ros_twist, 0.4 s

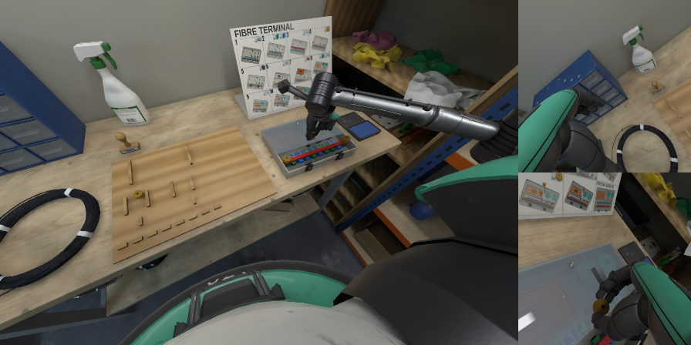R 459 -330 964, -1 1 -100, 58 -81 -1, 19, tips 15 30 124, 24 63 125, 6 66 125, -10 42 56, -22 41 51. L 362 379 1301, 0 -1 -100, -99 -16 0, 96, tips 15 12 123, 21 -106 124, 4 -106 125, -13 -107 122, -28 -104 102. Base. Head -18 52. Camera 96 -22 1363, 54 -19 -82, -30 -95 2

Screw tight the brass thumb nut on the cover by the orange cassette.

right_twist: {linear: {x: -0.003, y: 0.002, z: 0.002}, angular: {x: 0.02, y: -0.03, z: 1.90}}
right_gripper: {position: 0.025}
right_thumb: {thumb_x: 0.001, thumb_y: -0.008, thumb_z: -0.002}
right_index: {index_x: 0.000, index_y: 0.007, index_z: 0.001}
right_middle: {middle_x: 0.000, middle_y: 0.005, middle_z: 0.001}
right_ring: {ring_x: 0.000, ring_y: 0.000, ring_z: 0.000}
right_little: {little_x: 0.000, little_y: 0.000, little_z: 0.000}
left_twist: {linear: {x: 0.000, y: 0.000, z: 0.000}, angular: {x: 0.00, y: 0.00, z: 0.00}}
left_gripper: {position: 0.096}
left_thumb: {thumb_x: 0.000, thumb_y: 0.000, thumb_z: 0.000}
left_index: {index_x: 0.000, index_y: 0.000, index_z: 0.000}
left_middle: {middle_x: 0.000, middle_y: 0.000, middle_z: 0.000}
left_ring: {ring_x: 0.000, ring_y: 0.000, ring_z: 0.000}
left_little: {little_x: 0.000, little_y: 0.000, little_z: 0.000}
cmd_vel: {linear: {x: 0.000, y: 0.000}, angular: {z: 0.000}}
head: {pan: 0.00, tilt: 0.00}
